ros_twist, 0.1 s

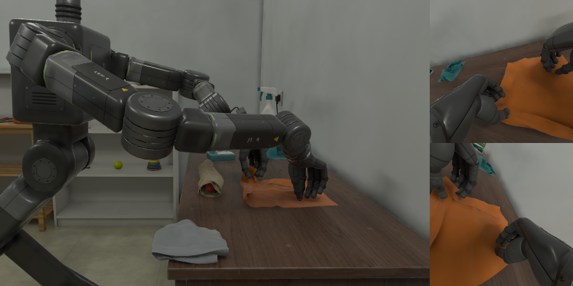R 629 -151 819, 8 11 -99, 62 78 14, 6, tips 15 36 124, 21 57 125, 4 57 125, -13 57 122, -28 60 109. L 526 -20 836, 10 -18 -98, -87 -50 0, 26, tips 15 -26 124, 21 -67 125, 4 -67 125, -13 -68 122, -27 -70 109. Base. Camera 374 -993 1108, 4 98 -18, 100 -3 1

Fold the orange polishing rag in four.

right_twist: {linear: {x: 0.005, y: -0.001, z: -0.006}, angular: {x: 0.00, y: 0.00, z: 0.00}}
right_gripper: {position: 0.006}
right_thumb: {thumb_x: 0.000, thumb_y: 0.000, thumb_z: 0.000}
right_index: {index_x: 0.000, index_y: 0.000, index_z: 0.000}
right_middle: {middle_x: 0.000, middle_y: 0.000, middle_z: 0.000}
right_ring: {ring_x: 0.000, ring_y: 0.000, ring_z: 0.000}
right_little: {little_x: 0.000, little_y: 0.000, little_z: 0.000}
left_twist: {linear: {x: 0.000, y: 0.000, z: 0.000}, angular: {x: 0.00, y: 0.00, z: 0.00}}
left_gripper: {position: 0.026}
left_thumb: {thumb_x: 0.000, thumb_y: 0.000, thumb_z: 0.000}
left_index: {index_x: 0.000, index_y: 0.000, index_z: 0.000}
left_middle: {middle_x: 0.000, middle_y: 0.000, middle_z: 0.000}
left_ring: {ring_x: 0.000, ring_y: 0.000, ring_z: 0.000}
left_little: {little_x: 0.000, little_y: 0.000, little_z: 0.000}
cmd_vel: {linear: {x: 0.000, y: 0.000}, angular: {z: 0.00}}
